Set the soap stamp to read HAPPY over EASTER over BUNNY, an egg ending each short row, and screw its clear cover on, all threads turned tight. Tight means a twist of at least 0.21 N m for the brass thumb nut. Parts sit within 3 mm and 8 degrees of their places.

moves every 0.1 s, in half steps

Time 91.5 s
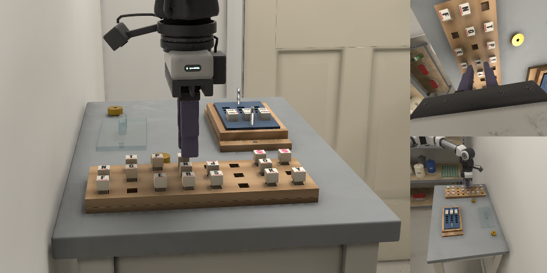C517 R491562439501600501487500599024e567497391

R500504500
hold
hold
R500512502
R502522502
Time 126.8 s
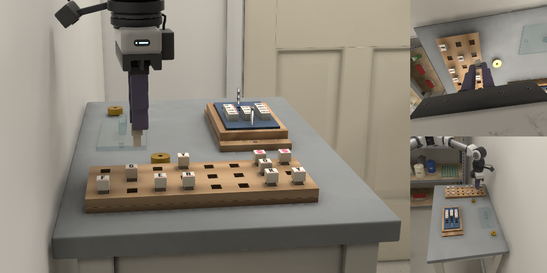C517 R476555451499600500474500597015e552493402

R562462598500430498500
R566484605502424498500
R564498605502422498500
R562500600502420500500
R562500600502420500500
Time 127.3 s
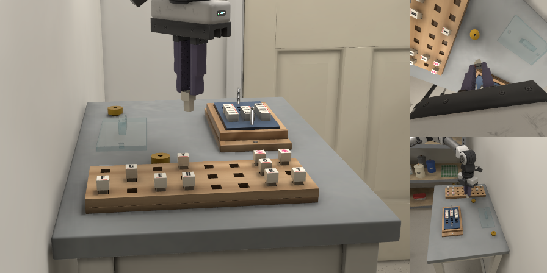C517 R493551477500600500419500559015e550484407

R564500601502420500500
R566500605502420498500
R568502609500422498500e460496549
R564504605500432498500e458502552
R557512590502446500500
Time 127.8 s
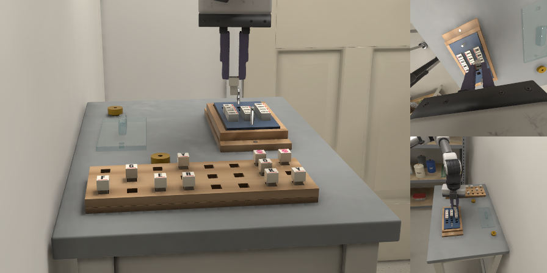C517 R509552503500600499400500499015e542480418

R536526555502466500500
R515536523
R500526504500496500500
hold
R500500500
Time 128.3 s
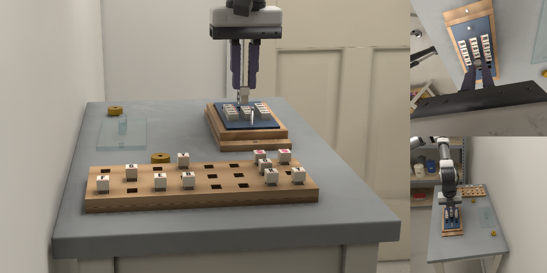C517 R512557508500600500401500488015e538481423

hold
R500502500
R500512500
R500524500
R500526500
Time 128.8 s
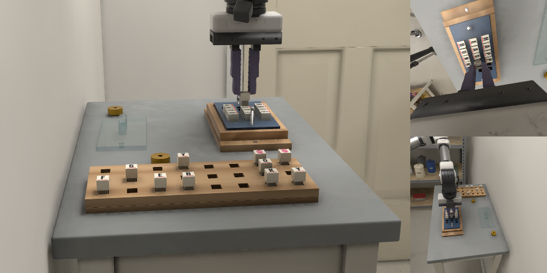C517 R512560508500600500401500488015e538482423

R500522500
R500518500
R500516498
R500510498
hold
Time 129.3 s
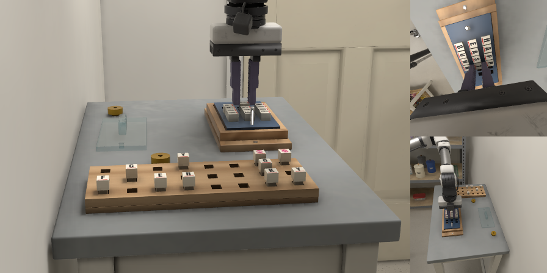C517 R512564508500600500401500488015e537484424

hold
R500500500500498500510
R500500500500498500509
R500500500500500500500
hold
R500496500
